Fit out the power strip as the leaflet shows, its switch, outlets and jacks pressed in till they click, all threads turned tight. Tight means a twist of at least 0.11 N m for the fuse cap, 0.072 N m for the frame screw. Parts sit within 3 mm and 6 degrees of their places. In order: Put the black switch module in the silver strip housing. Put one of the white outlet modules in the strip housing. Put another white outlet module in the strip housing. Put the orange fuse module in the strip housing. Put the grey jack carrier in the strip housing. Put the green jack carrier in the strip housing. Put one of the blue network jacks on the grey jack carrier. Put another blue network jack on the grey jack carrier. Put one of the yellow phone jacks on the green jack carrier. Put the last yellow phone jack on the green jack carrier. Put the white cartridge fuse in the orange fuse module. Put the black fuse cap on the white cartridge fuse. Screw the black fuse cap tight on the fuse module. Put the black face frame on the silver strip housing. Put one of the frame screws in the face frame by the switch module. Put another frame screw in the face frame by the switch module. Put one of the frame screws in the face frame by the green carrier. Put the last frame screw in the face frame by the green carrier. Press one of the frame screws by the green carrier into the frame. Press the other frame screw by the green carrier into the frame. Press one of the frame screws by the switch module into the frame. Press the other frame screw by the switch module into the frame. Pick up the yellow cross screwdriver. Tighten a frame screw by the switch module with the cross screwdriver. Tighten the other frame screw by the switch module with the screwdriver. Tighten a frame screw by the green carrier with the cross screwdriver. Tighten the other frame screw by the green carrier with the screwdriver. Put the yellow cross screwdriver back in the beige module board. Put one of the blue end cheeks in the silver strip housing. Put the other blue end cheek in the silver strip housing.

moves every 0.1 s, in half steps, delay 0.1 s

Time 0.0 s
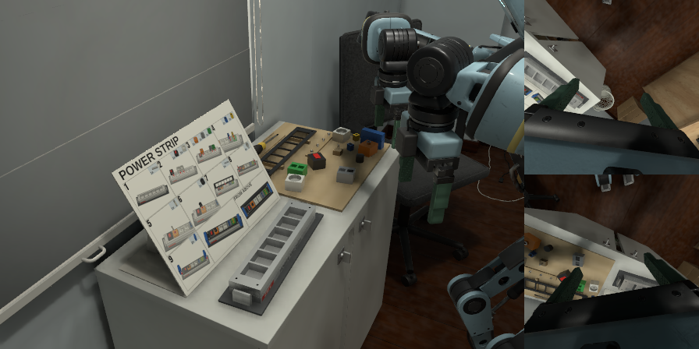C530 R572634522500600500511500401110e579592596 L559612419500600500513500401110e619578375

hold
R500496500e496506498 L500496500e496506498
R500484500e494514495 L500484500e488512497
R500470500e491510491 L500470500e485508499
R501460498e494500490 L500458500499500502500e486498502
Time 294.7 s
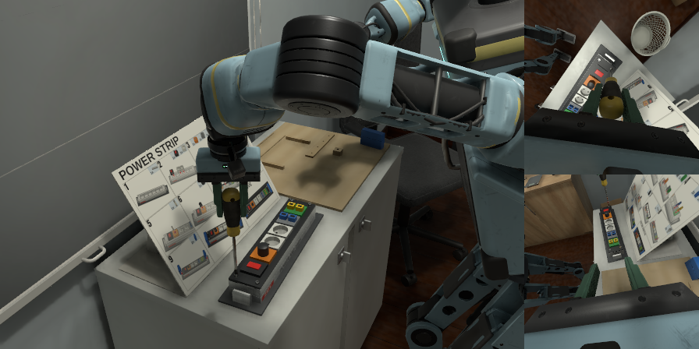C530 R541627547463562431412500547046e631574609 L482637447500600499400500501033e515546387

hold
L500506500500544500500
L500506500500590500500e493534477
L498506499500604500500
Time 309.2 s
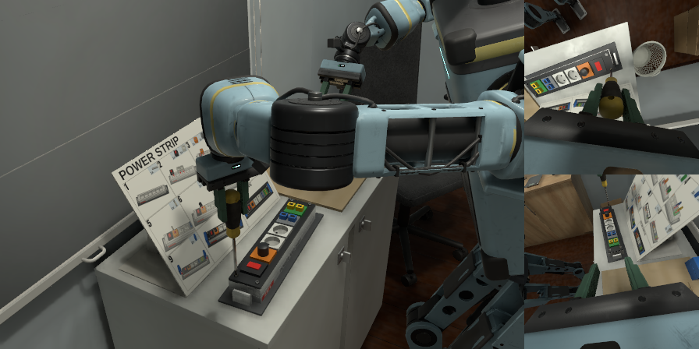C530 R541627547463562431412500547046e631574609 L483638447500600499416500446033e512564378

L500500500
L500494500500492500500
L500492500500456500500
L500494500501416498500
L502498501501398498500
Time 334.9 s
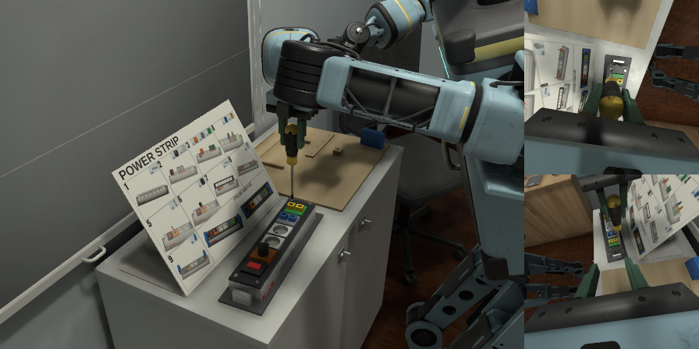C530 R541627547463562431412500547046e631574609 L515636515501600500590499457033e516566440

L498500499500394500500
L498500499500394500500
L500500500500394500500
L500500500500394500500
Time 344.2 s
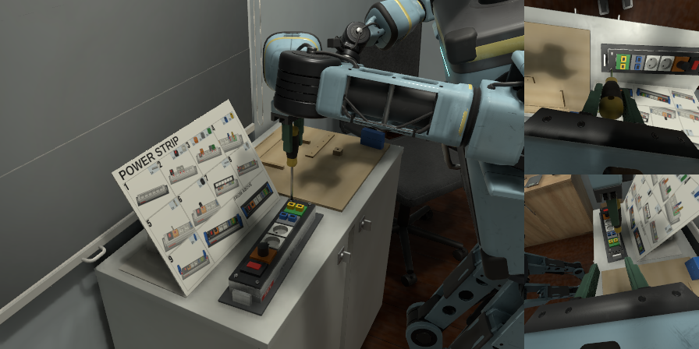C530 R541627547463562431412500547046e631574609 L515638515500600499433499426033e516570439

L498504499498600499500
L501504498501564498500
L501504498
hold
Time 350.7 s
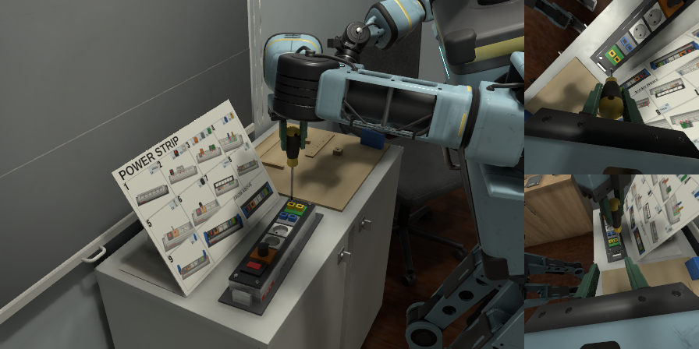C530 R541627547463562431412500547046e631574609 L515638514499600500401499484033e515570439

L502494501500416500500
L499498502500398500500
L499500502501396498500
L499500502502394501500
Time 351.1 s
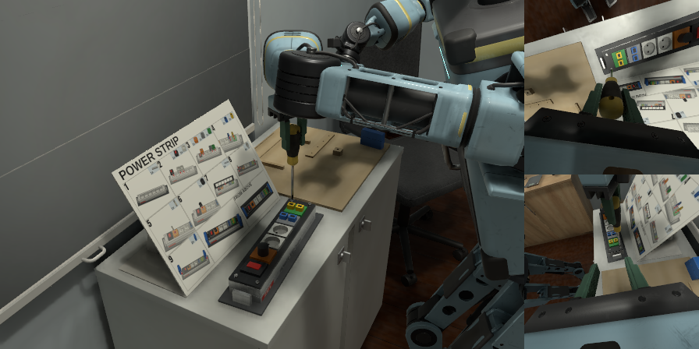C530 R541627547463562431412500547046e631574609 L516637515500600499423499437033e516569439

L500500500500394500500
L500500500500394500500e502488501
L499500502500396500500
L499498502500396500500
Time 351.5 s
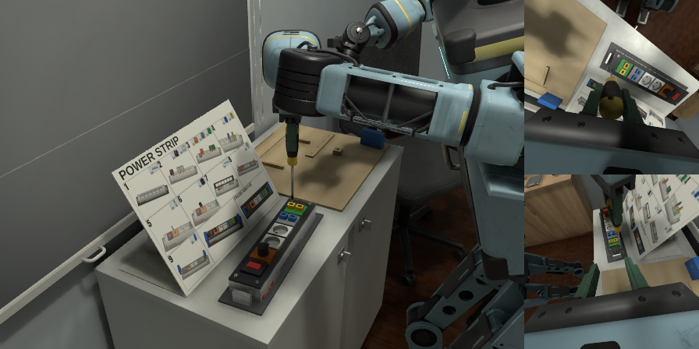C530 R541627547463562431412500547046e631574609 L515637515501600499492499400033e516568440

L498500499500394500500
L498500499500396500500
L499500502500396500500
L499500502502396501500e503484504
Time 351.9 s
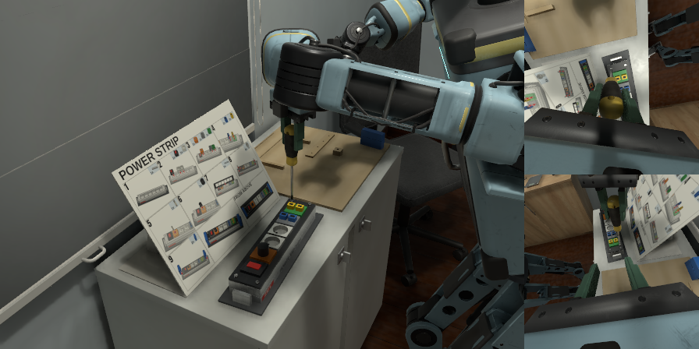C530 R541627547463562431412500547046e631574609 L515637515501600500566499425033e516566440

L500500500502396501500
L501498498500394500500
L498500499500394500500
L498500499500396500500
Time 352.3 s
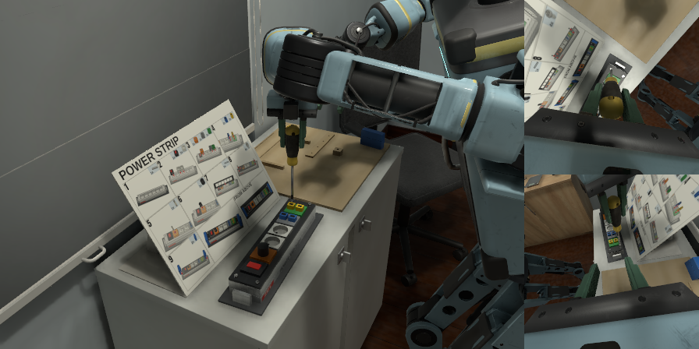C530 R541627547463562431412500547046e631574609 L515637515501600501600499495033e517563440

L500500500500396500500
L498498499500396500500
L499500497500394500500e506480505
L501500498500394500500
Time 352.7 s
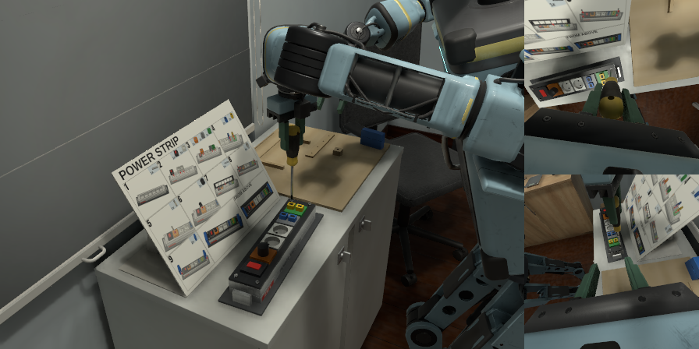C530 R541627547463562431412500547046e631574609 L515637515500600501573499568033e517561440

L501500498500394500500
L501500498500394500500
L500500500500402500500
L500506500500440500500
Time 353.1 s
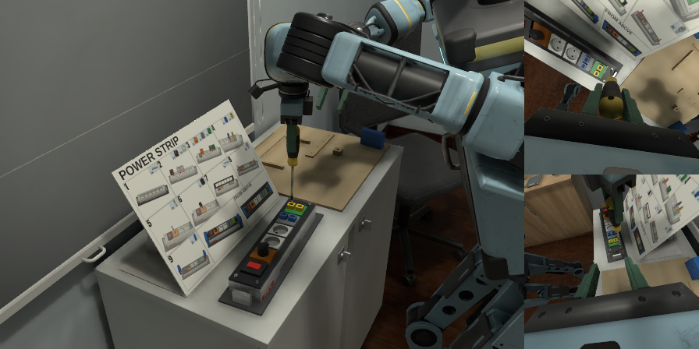C530 R541627547463562431412500547046e631574609 L515637515499600501501499600033e519557441

L500510500500486500500
L500508500500542500500
L500504500500586500500
L500504500500602500500e492518494
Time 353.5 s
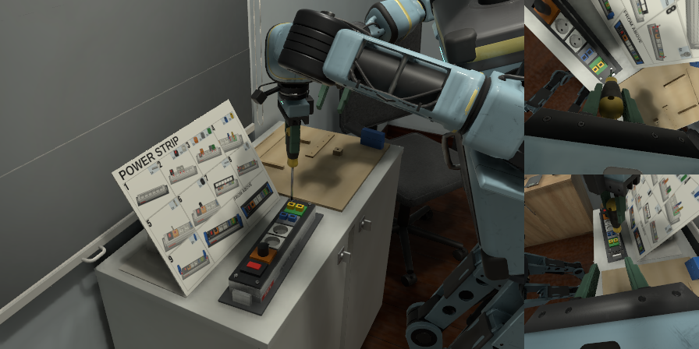C530 R541627547463562431412500547046e631574609 L515638515499600501489499599033e519557442

L499504502501606498500
L499504502501608498500
L502504501500608500500
L502504501500608500500e496514498
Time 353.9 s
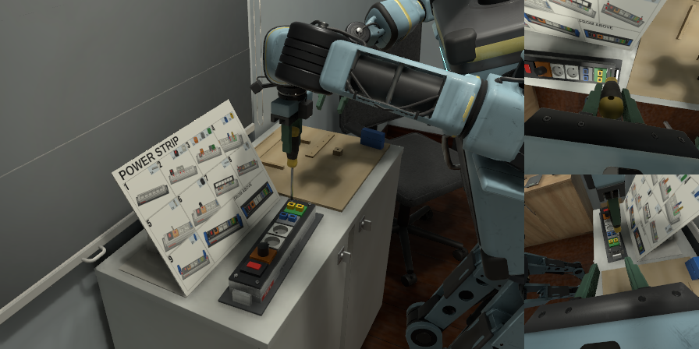C530 R541627547463562431412500547046e631574609 L515638515500600501562499579033e518561441

L500504500501608498500
L500504500501608498500
L502504501500608500500
L502504501500608500500
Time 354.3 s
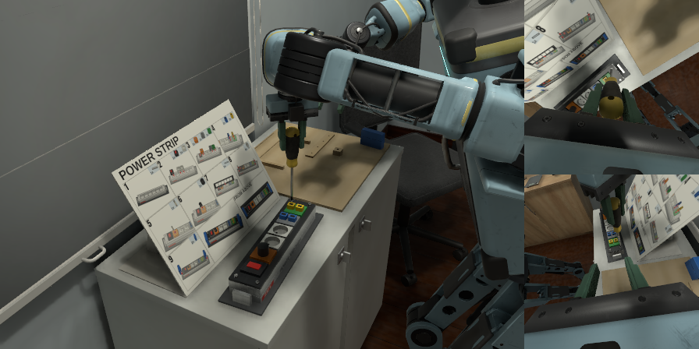C530 R541627547463562431412500547046e631574609 L515638515501600501599499510033e517563440

L502504501500608500500
L500504500501608498500
L500504500501608498500
L502504501500608500500e500508500
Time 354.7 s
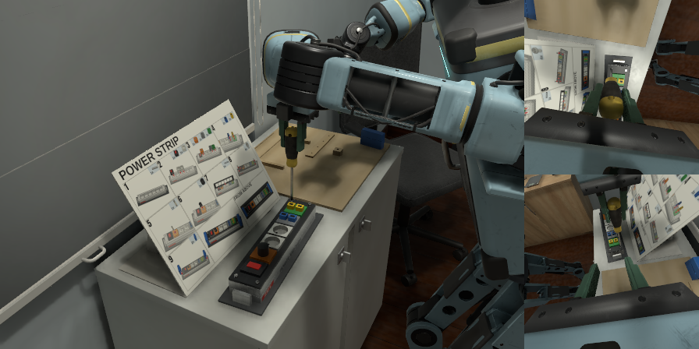C530 R541627547463562431412500547046e631574609 L515638515501600500576499435033e516567440

L503504499500608500500
L501504498500606500500
L501504498501608498500
L501504498501608498500
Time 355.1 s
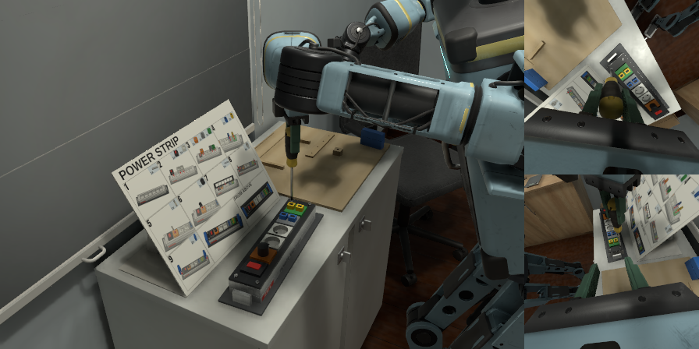C530 R541627547463562431412500547046e631574609 L515638515500600499506499400033e516568440

L501504498500608500500
L500504500500608500500
L500504500498608499500
L500504500500608500500e498502499
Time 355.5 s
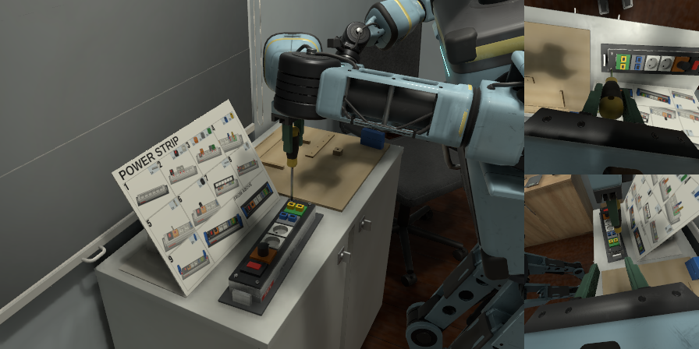C530 R541627547463562431412500547046e631574609 L515638515500600499433499426033e516570439

L501504498501600498500
L501504498501564498500
L500504500
hold
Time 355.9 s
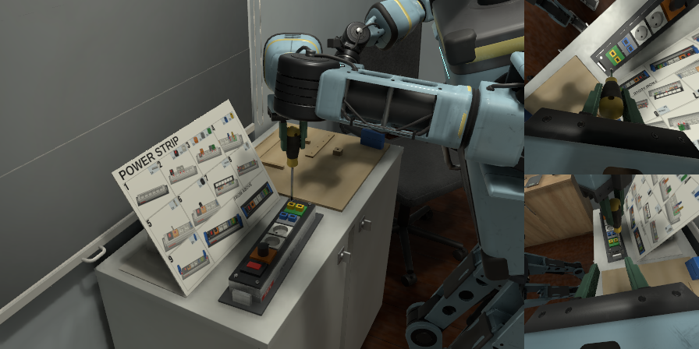C530 R541627547463562431412500547046e631574609 L515638515499600499402499483033e516570439

L502504501500502500500
hold
L500498500
L500494500501494498500
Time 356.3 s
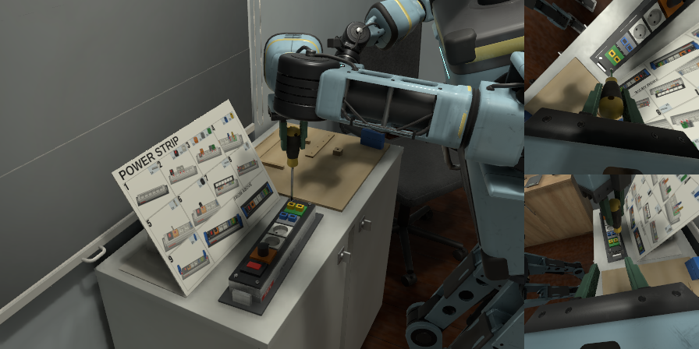C530 R541627547463562431412500547046e631574609 L515638515499600499401499485033e516570439

L500492500501456498500
L500494500500416500500
L500498500500398500500
L501500503500394500500
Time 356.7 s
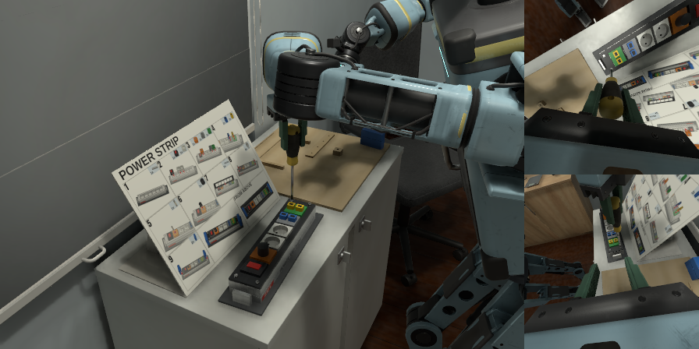C530 R541627547463562431412500547046e631574609 L515637515500600499411500454033e516570439

L499500502500394500500
L499500502500392500500e503488499
L500500500501394498500
L499498502501394498500
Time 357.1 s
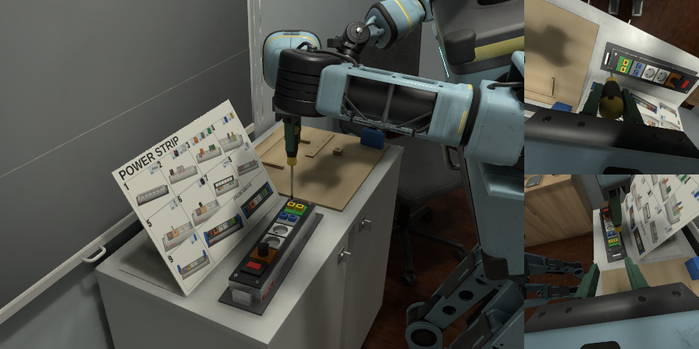C530 R541627547463562431412500547046e631574609 L515637515501600499473499404033e516568440

L500500500500394500500
L500500500500394500500
L500500500500394500500e502486501
L497500501500394500500
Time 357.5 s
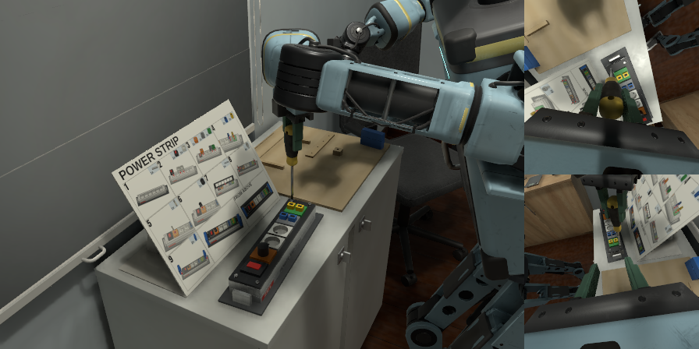C530 R541627547463562431412500547046e631574609 L515637515501600500551499414033e516567439

L497500501500394500500
L500500500500394500500
L500498500500392500500
L498500499500402500500
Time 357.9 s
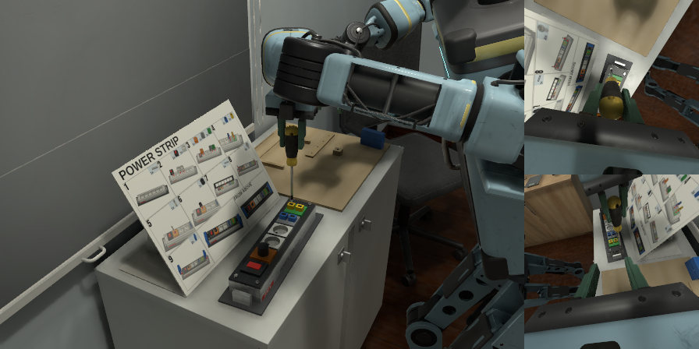C530 R541627547463562431412500547046e631574609 L515637515501600501597499477033e517564440

L498506499500438500500
L500512500500486500500
L502508501500542500500e501504503
L502504501500588500500e499506502
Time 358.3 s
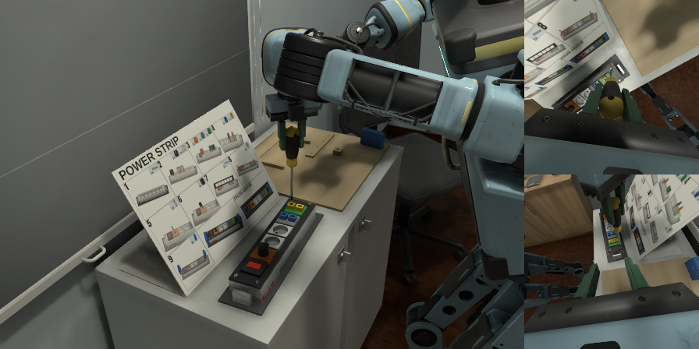C530 R541627547463562431412500547046e631574609 L515638515501600501597499523033e517563440

L502504501500608500500
L502504501500610500500
L503504499500610500500
L501504498500602500500
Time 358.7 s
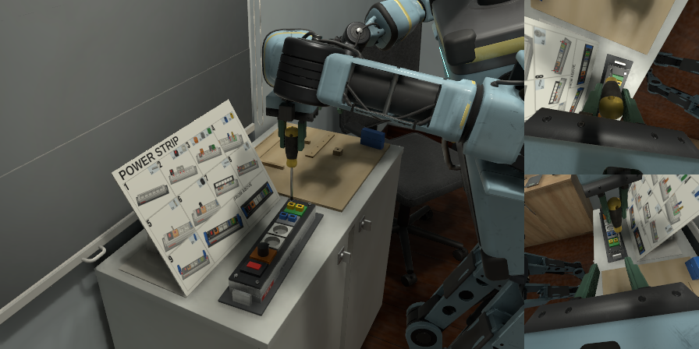C530 R541627547463562431412500547046e631574609 L515638515501600500588499452033e517565440

L500504500501566498500
hold
L500504500500504500500
hold
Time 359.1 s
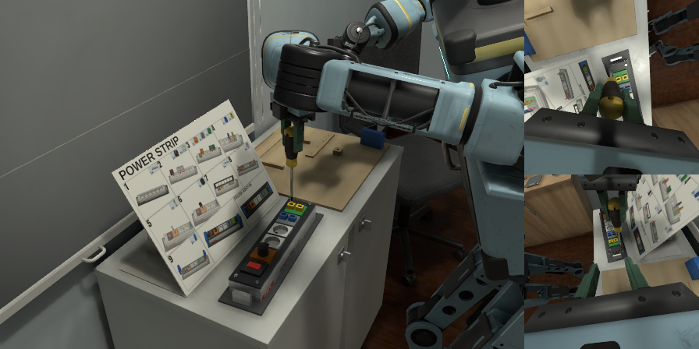C530 R541627547463562431412500547046e631574609 L515638515501600500555499417033e516567440

hold
L500504500500534500500
L500504500500568500500
L501504498500578500500
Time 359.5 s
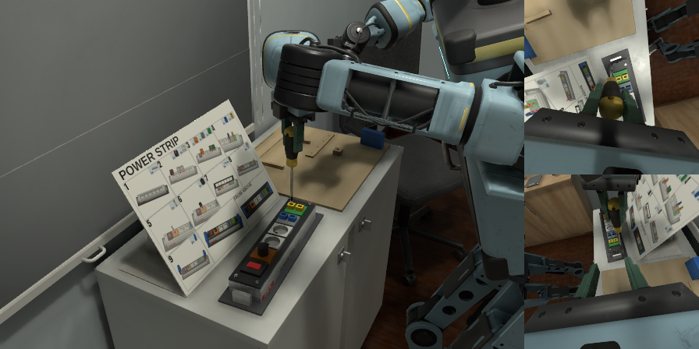C530 R541627547463562431412500547046e631574609 L515638515501600500546499411033e516567440

L501504498500574500500
L500504500500548500500
L500504500501520498500
hold
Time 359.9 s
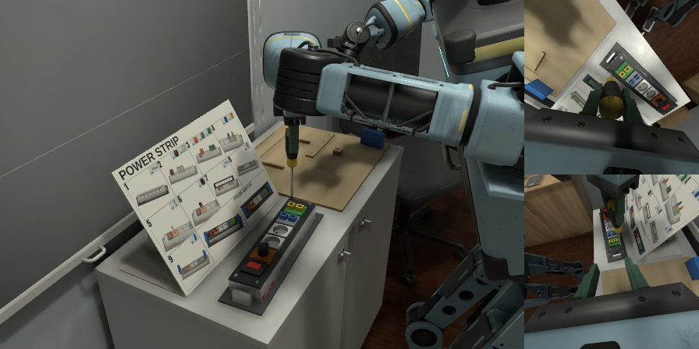C530 R541627547463562431412500547046e631574609 L515638515501600499501499400033e516569440

L500504500
hold
L500504500500502500500
L500504500500510500500
L500504500500546500500
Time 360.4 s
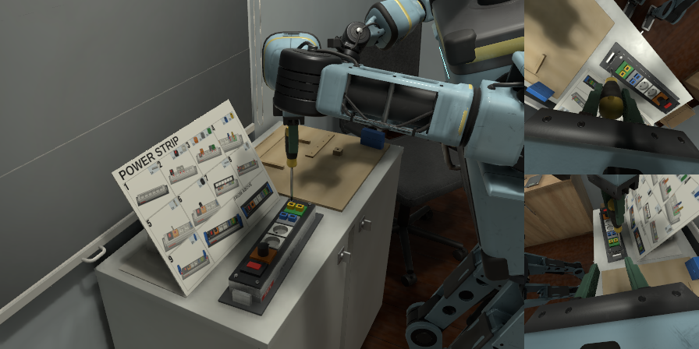C530 R541627547463562431412500547046e631574609 L515638515501600499498499400033e516569440

L501504498500578500500e500502500
L501504498500560500500
L500504500500526500500
hold
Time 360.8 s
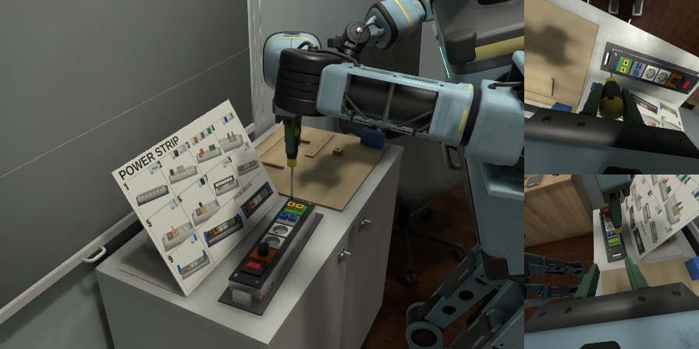C530 R541627547463562431412500547046e631574609 L515638515500600499462499408033e516569440

hold
L500502500500498500500
L500498500500494500500
L500492500500494500500
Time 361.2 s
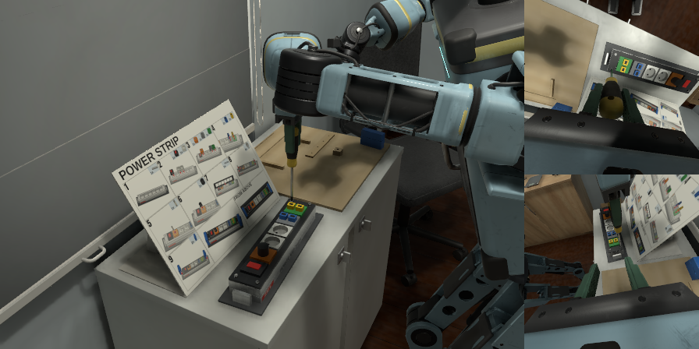C530 R541627547463562431412500547046e631574609 L515638515500600499462499407033e516569440

L500484500
L501470498501496498500
L506462496501492498500
L529470490500488500500
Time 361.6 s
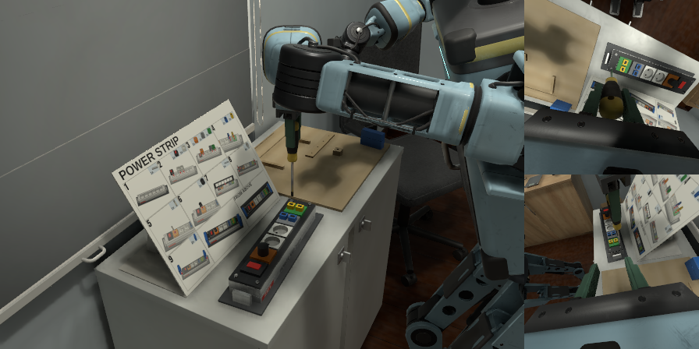C530 R541627547463562431412500547046e631574609 L516633515501600500466500406033e516567439

L552482485500488500500
L553492483500490500500
L537498487500484500500
L521500493500450500500
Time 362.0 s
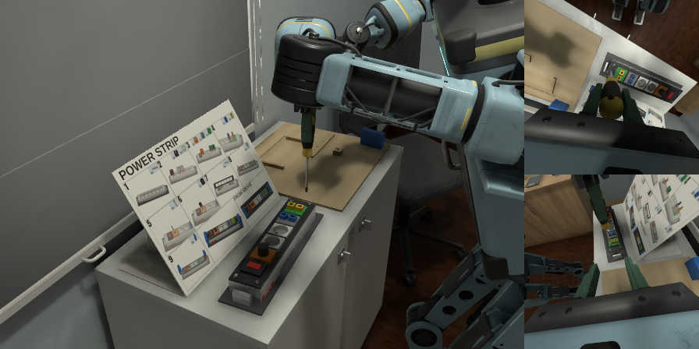C530 R541627547463562431412500547046e631574609 L525630512501600500475500403033e515563437

L507500499500416500500e503484499
L500500500501400498500
L500500500501396498500
L500500500500396500500
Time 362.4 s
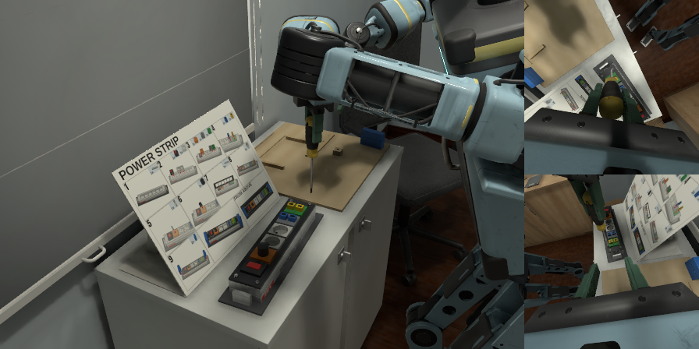C530 R541627547463562431412500547046e631574609 L527630511501600500536500407033e516560436

L500500500500396500500
L500500500500396500500e507478503
L500500500500396500500
L500498500500396500500
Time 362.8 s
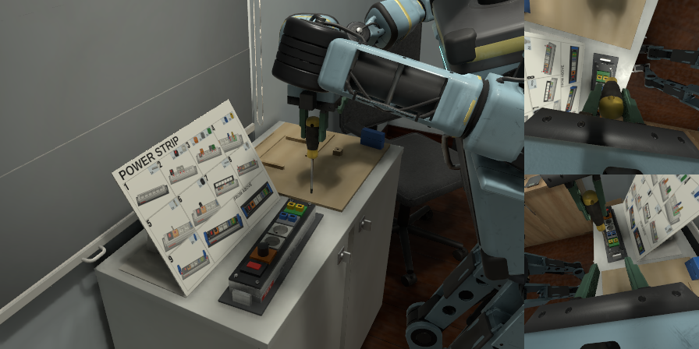C530 R541627547463562431412500547046e631574609 L527630511501600501592500461033e517557437

L500500500500394500500
L500500500500396500500
L500500500500396500500
L500500500500396500500e512474508
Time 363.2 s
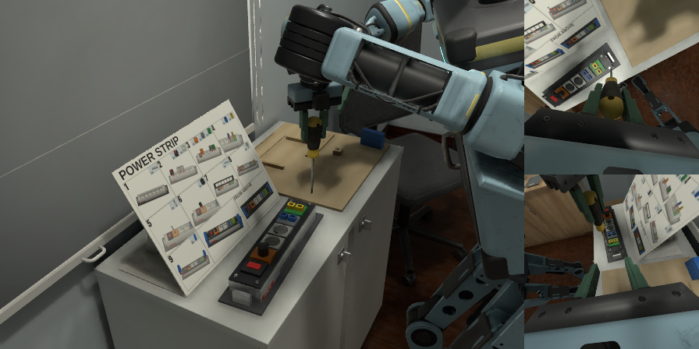C530 R541627547463562431412500547046e631574609 L527630511500600501592499539033e518553437

L500500500500396500500
L500498500500396500500
L500498500500396500500
L500500500500396500500
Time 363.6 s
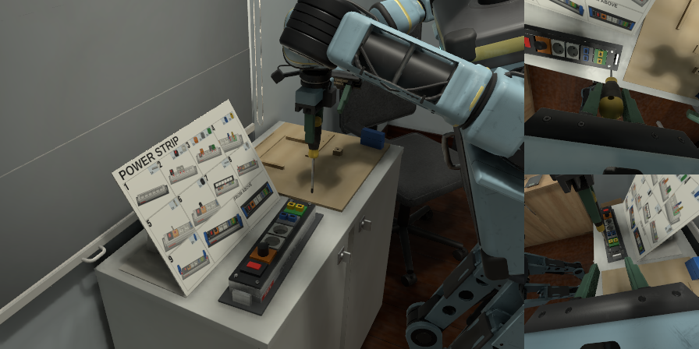C530 R541627547463562431412500547046e631574609 L527630512500600501537499593033e520548439

L501500498500394500500
L500500500500396500500e521470512
L500500500500396500500
L500498500500398500500e507490503
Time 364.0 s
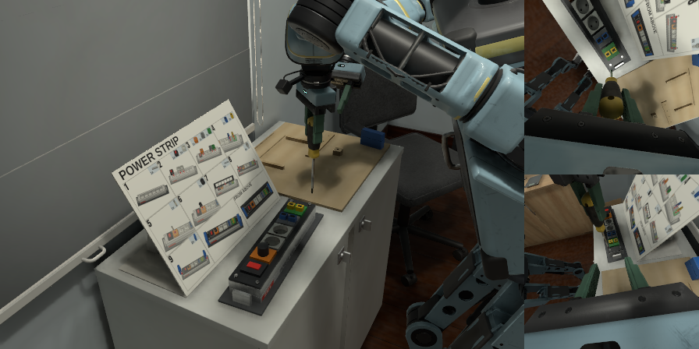C530 R541627547463562431412500547046e631574609 L527630511499600500459499591033e524543441

L500500500498406499500e498504499
L498508499498438499500e492516498
L498512499500476500500e488520497
L500514500
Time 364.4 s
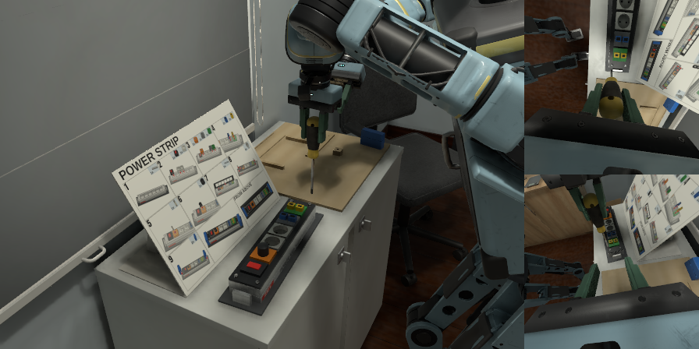C530 R540626547463562431412500547046e631574609 L527631511500600499417500555033e525542442

L500510500
L500502500
hold
hold
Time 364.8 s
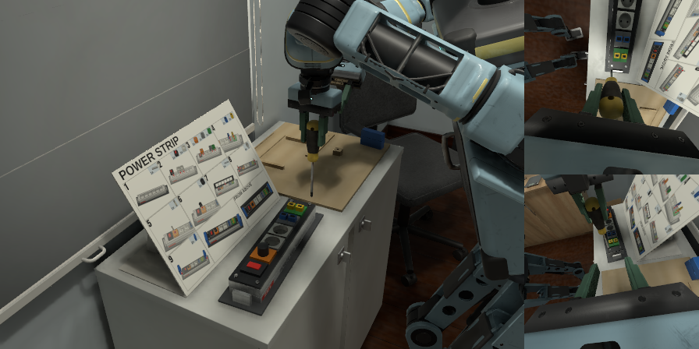C530 R541627547463562431412500547046e631574609 L527633511500600499416500555033e523545442

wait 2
L495508496
L492518489
L495518493
L499514497
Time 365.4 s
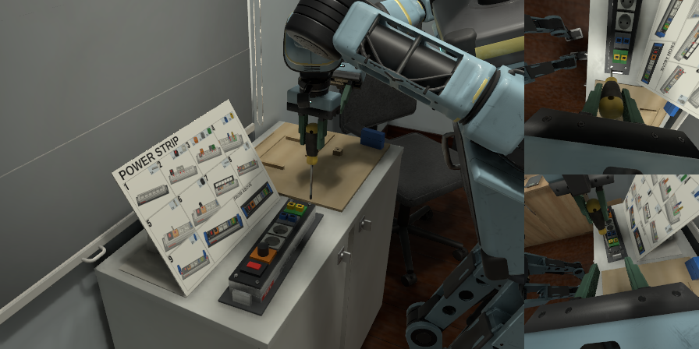C530 R541627547463562431412500547046e631574609 L526635510500600499417500555033e523546441

L500512500
L500510500
L500510500
hold
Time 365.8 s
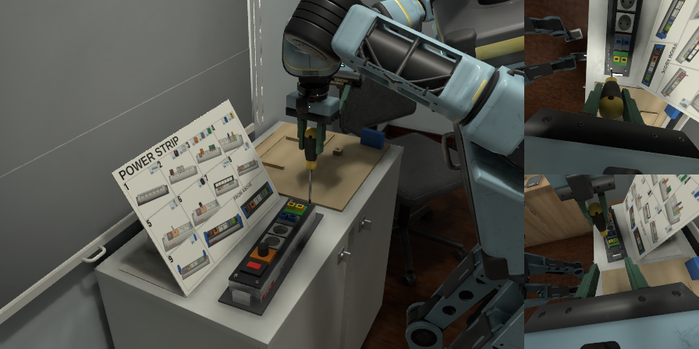C530 R541627547463562431412500547046e631574609 L526637510500600499417500555033e522547442

hold
L500508500500544500500
L500506500500588500500
L500506500500604500500
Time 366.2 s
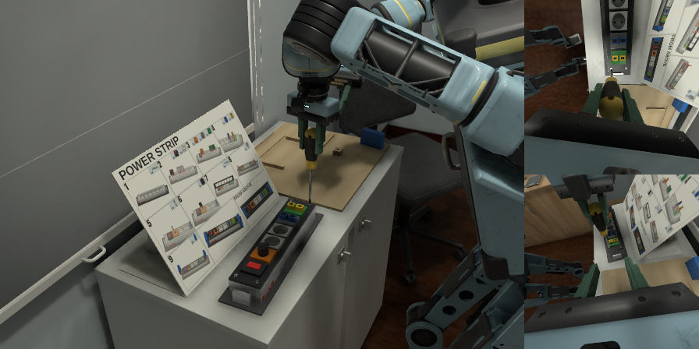C530 R541627547463562431412500547046e631574609 L526637510499600499431500572033e522547441

L499506502501606498500
L499506502501606498500
L500506500500604500500
L502506501500606500500
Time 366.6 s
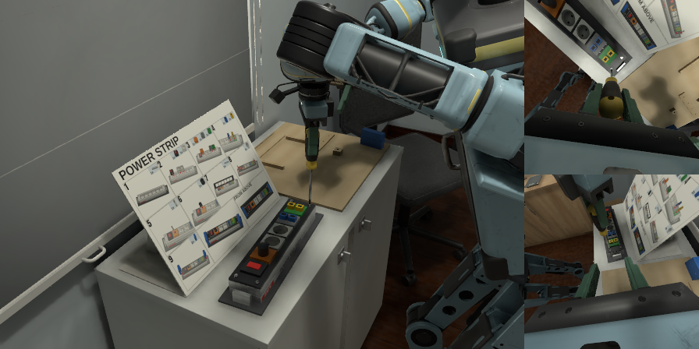C530 R541627547463562431412500547046e631574609 L526637510499600500503500600033e519553439

L499504502501606498500
L500504500501606498500e493514492
L500504500500606500500
L502504501500606500500
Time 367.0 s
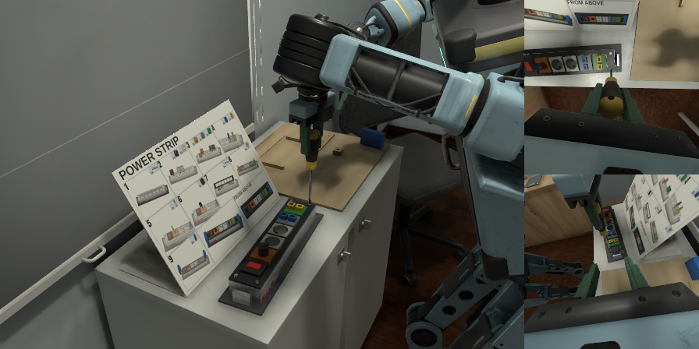C530 R541627547463562431412500547046e631574609 L526637510499600500574500567033e517557438

L502504501500606500500
L500504500500606500500
L500504500501604498500
L500504500501606498500
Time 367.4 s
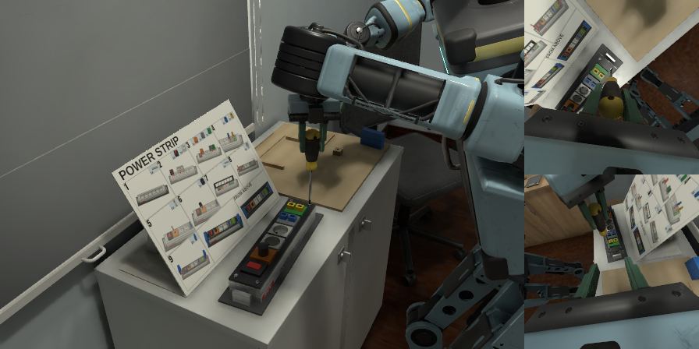C530 R541627547463562431412500547046e631574609 L526637510500600500600500494033e516560437

L500504500500606500500
L500504500500606500500e497510496
L500504500500606500500
L500504500500606500500
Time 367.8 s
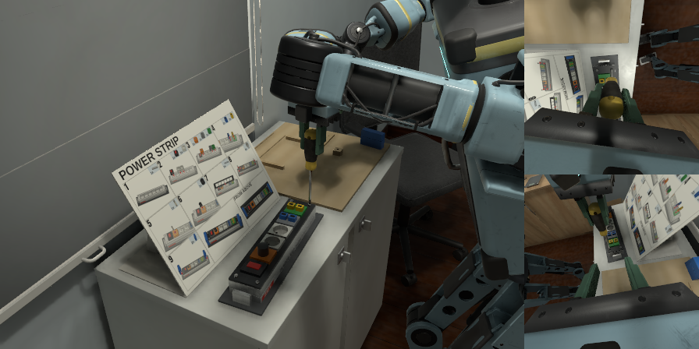C530 R541627547463562431412500547046e631574609 L526637510500600500566500425033e515563436

L500504500500606500500
L498504499500606500500
L498504499500604500500
L498504499500606500500
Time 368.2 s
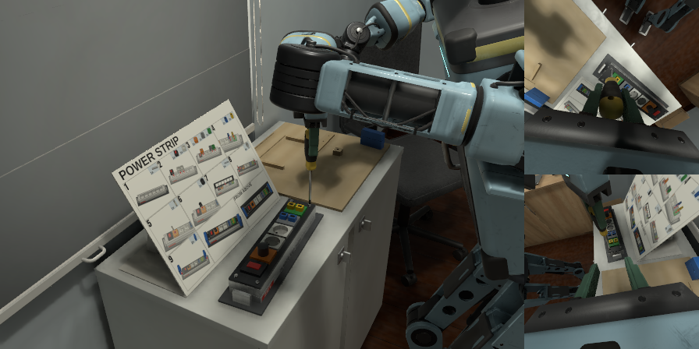C530 R541627547463562431412500547046e631574609 L526637510500600500492500400033e515566436

L498504499500606500500e499504497
L498504499500606500500
L497504501500604500500
L497504501500604500500
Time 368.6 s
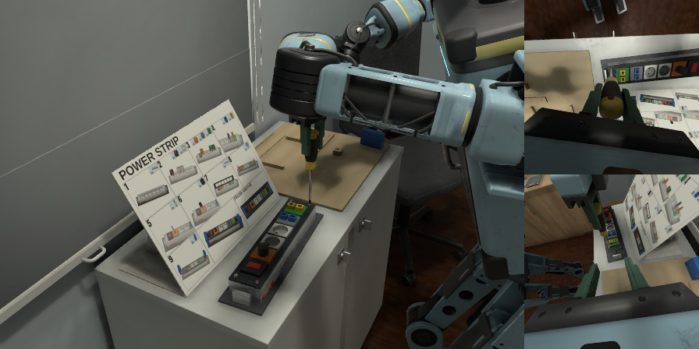C530 R541627547463562431412500547046e631574609 L526637510500600499423500437033e514567435

L497504501500598500500
L499504502502562501500
hold
L500504500502504501500
